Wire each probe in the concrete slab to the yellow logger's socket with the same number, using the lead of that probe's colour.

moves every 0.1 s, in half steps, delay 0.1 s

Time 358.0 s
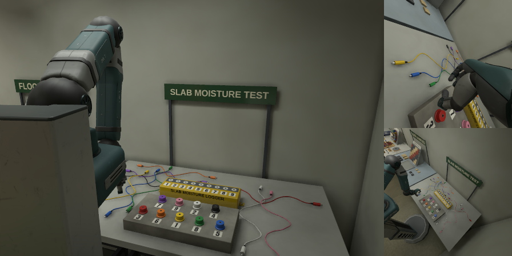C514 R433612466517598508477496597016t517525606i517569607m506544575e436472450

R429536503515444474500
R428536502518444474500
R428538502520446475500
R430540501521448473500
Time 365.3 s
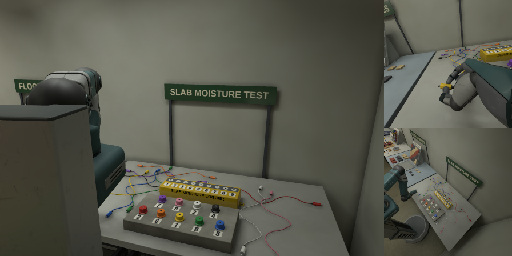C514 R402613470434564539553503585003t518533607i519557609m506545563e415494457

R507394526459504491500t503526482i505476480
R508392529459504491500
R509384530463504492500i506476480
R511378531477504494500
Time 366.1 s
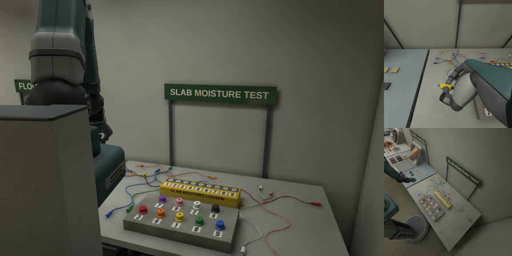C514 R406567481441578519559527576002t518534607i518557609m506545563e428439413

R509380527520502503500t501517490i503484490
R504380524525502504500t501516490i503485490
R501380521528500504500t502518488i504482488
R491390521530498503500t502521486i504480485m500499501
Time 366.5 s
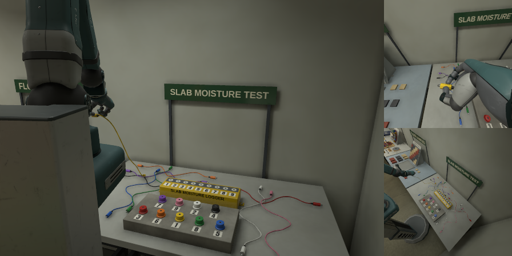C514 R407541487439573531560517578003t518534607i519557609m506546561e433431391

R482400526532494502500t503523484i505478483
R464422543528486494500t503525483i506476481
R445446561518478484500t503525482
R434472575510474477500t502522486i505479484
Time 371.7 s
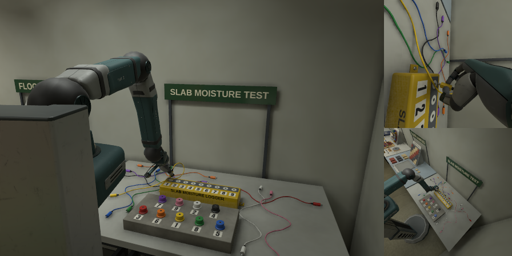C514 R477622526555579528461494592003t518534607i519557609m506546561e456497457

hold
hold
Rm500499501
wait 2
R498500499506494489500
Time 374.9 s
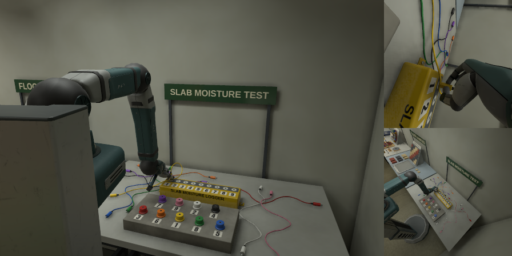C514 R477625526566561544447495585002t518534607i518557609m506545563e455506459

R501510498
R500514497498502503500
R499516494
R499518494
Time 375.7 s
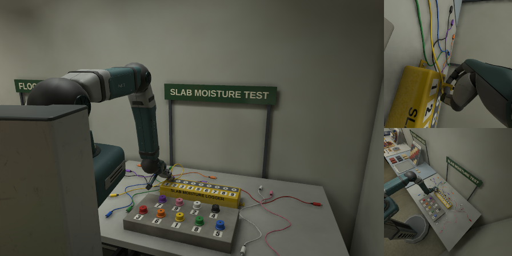C514 R477627526563566540450495587002t517534607i518557609m506545563e455505459

R501506498
R501502498500500500500t504520488i505480485
Rt501507497i501492496
Rt500499500i500501500
R502502501t500496500i500503500
Rt500494501i500505500
R502502501t499488500i498514499m500499505
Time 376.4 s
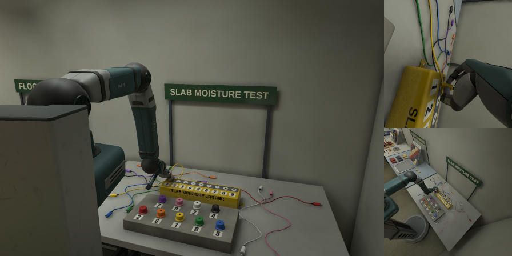C514 R477627526563566540450495587005t517532607i518559609m506545563e455506459

Rt500492499i499511498m500499506
R498500499t500497499i499506498m500500507
R494496498t501501500i500500499m500500506
R472478493500496500500m500500505
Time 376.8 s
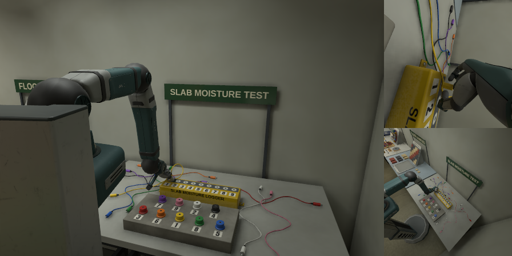C514 R477627526563566540450495587018t516524606i517570608m506544568e455506459

R450454489500492500500
R450424489498494503500m500500502
R461402492495498509500
R460394489490502515500
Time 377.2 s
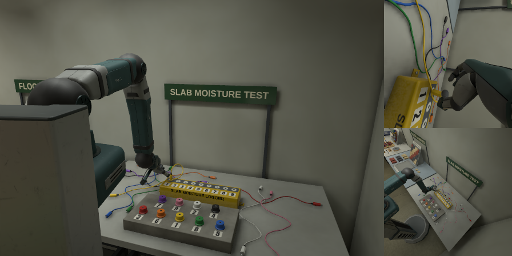C514 R469618524561567543447495584017t517525607i517569607m506544573e451495458

R451398485490504520500
R435422479489504524500
R421454474487504526500
R413494472486502525500
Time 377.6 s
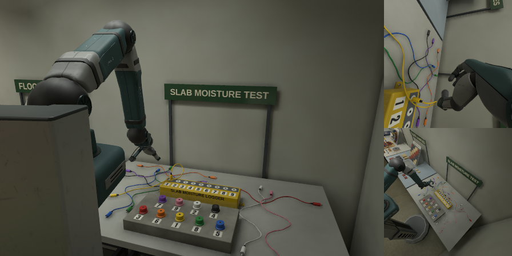C514 R458598520552577537449493586016t517525607i517569607m506544574e445473450

R405526469486502525500
R405556469484502523500
R408574471486500522500
R415584472486500517500
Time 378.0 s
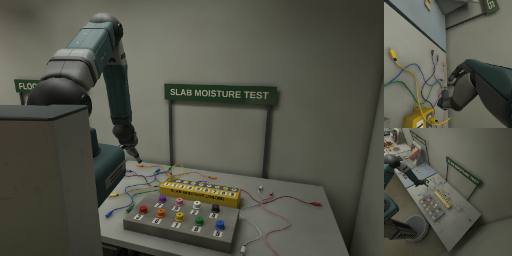C514 R438602513537589527451494587016t517525607i517569607m506544574e436471450

R423590472488500516500
R433586478487502513500
R445580482489502511500
R460566486491502508500
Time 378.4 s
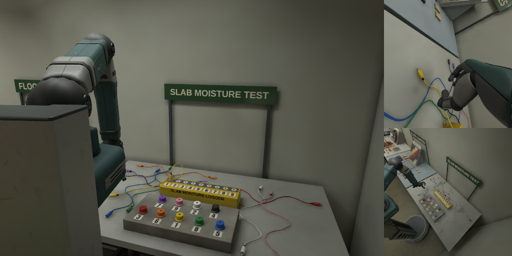C514 R422621507527595518453497588016t517525607i517569607m506544574e427485456

R475552490493502505500
R487530495
R494510498499500502500
hold
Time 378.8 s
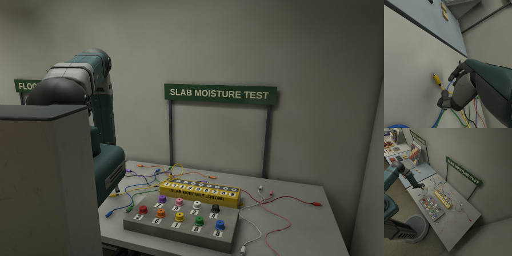C514 R416633505523597512454500589016t517525607i517569607m506544574e423494458

hold
R498500506497510508500
R494504511495522516500
R493508512494528521500
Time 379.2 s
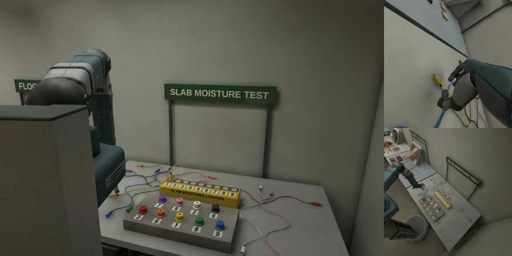C514 R415633505521597511456500590016t517525607i517569607m506544574e423494458

R493512512493530522500
R492516514494528521500
R490520510494524518500
R489526507495516513500
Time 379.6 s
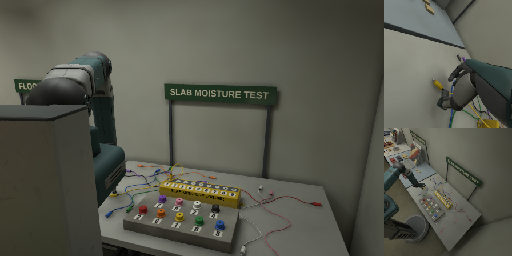C514 R413636508507600503476499597016t517525607i517569607m506544574e423497459

R492530504498510509500
R496526502
R499518502t501505500i501495501
R500510500500500500500
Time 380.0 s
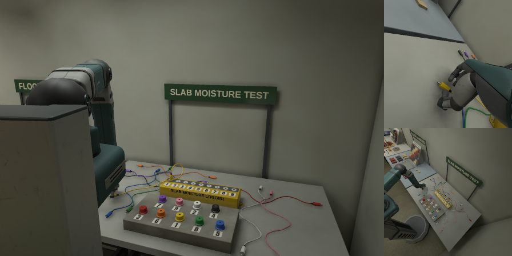C514 R411641509500600500485500599016t517525607i517569607m506544574e422503460

hold
Rt500502500i500494500
Rt500501500i500494500
Rt500502500i501494500
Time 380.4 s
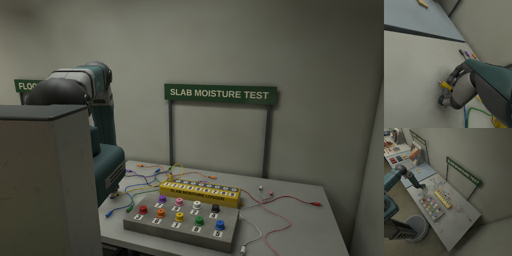C514 R411643509500600500485500599008t518530607i518562608m506544574e422504460

Rt500503500i501494500
Rt500504500i501494500
Ri501494499
Rt500500499i500498498
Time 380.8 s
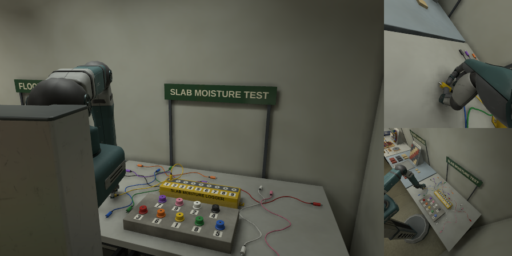C514 R411643509500600500485500599003t518532607i519557609m506544574e422504460

Rt500502498i500497497m500500498
Rt500503497m500500497
R500500500500502503500t500504498i500496498
R501500498499518512500i501495498m500500497
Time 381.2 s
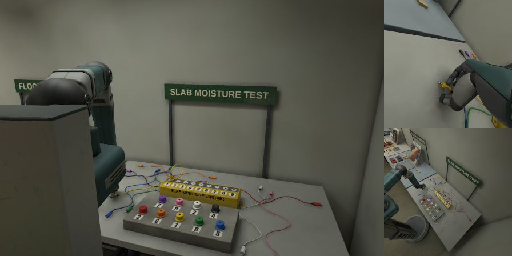C514 R411643509500600500485500599003t518532607i518556608m506544572e422504460

R503500500499532524500
R504502498501544531500m500500497
R502504497504548537500
R502504497508548539500m500500497
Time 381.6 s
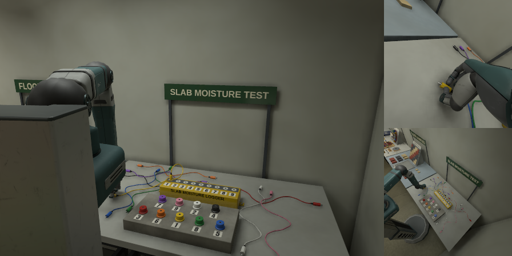C514 R411642509481598502511500599003t517533607i519557609m507544569e424506460

R502506497509546540500
R502506497515544542500
R502506494519542543500
R501508496524536541500
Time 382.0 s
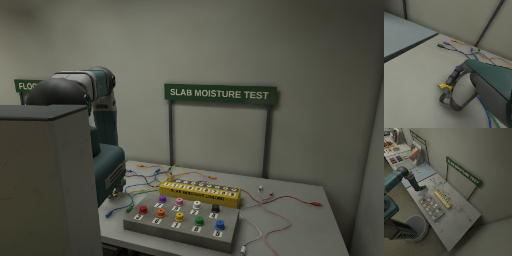C514 R410643509459590518540500592003t518533607i519557609m507544566e425509461

R502508497526532541500
R502506497526526538500
R501504498524518531500
R501502498515510517500
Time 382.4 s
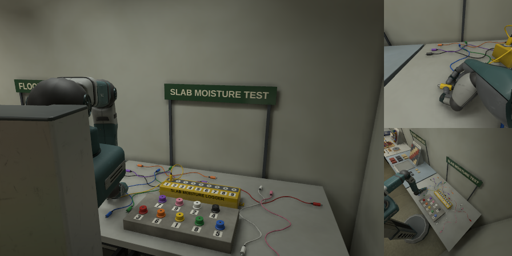C514 R410643509442569543560501580003t518533607i519557609m507544566e425520461

hold
R500500500502500501500
hold
Rt500505497i501492496
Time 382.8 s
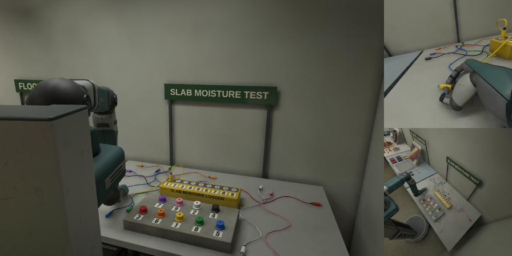C514 R410643509439561550564500577003t518533607i519557609m507544566e425525461

Rt501514493i503485491m500500501
Rt502522486i505478484m500501500
Rt503526482i506474479m500501498
hold
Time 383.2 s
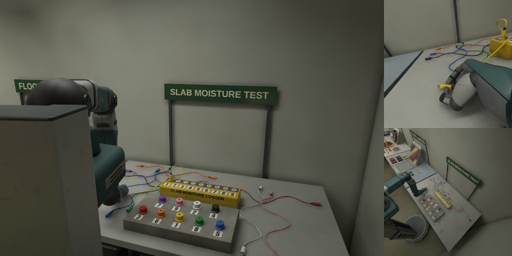C514 R410643509439561550564500577002t518533607i518556609m507544566e425525461

R502498501t503527481m500500497
R502490501i506474478
R500460500
R502426497500500500500
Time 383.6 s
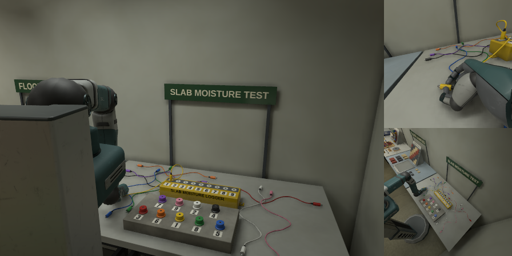C514 R410641509439562550564500577002t518533608i519556610m507545563e425524461

R508398493501498493500
R515382491501494483500
R522376484501490476500
R529378477501488470500
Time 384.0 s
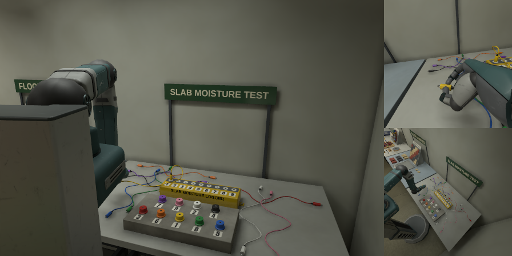C514 R413619507443566549561495579002t518533608i519556610m507545563e426503460

R540384468500488464500
R550392463500488462500
R555400459499486459500
R560408456496486456500
